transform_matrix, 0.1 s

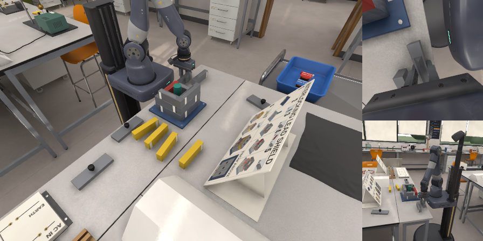R 256 136 24, 0 -1 -100, -100 -5 0, 25. Base. Camera 820 -595 644, -44 54 -72, 79 61 -3
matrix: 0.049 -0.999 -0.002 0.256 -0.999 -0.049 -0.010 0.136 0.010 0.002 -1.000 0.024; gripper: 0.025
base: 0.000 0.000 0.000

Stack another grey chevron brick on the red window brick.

matrix: 0.048 -0.999 -0.004 0.256 -0.999 -0.048 -0.011 0.136 0.011 0.005 -1.000 0.027; gripper: 0.000
